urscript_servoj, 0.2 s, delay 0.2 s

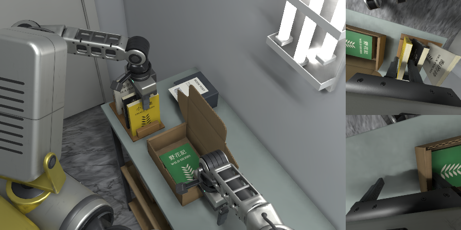R joints 105 60 -121 122 -93 71 -95, 361 -242 30, 0 0 -100, 41 91 0, 110. L joints 108 23 -106 87 107 -83 37, 478 84 145, 0 0 -100, 39 92 0, 27. Torso joints 347. Base. Camera -115 -482 1073, 50 38 -77, 59 -81 -1
servoj([1.8396, 1.0388, -2.1191, 2.1320, -1.6179, 1.2327, -1.6549]) # right
rq_move(0) # right
servoj([1.8873, 0.4095, -1.8449, 1.5162, 1.8715, -1.4473, 0.6470]) # left
rq_move(192) # left
set_torso([0.347])
set_base([0.000, 0.000, 0.0000])

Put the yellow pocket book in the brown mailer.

rq_move(254) # left
set_base([0.000, 0.000, -0.0001])
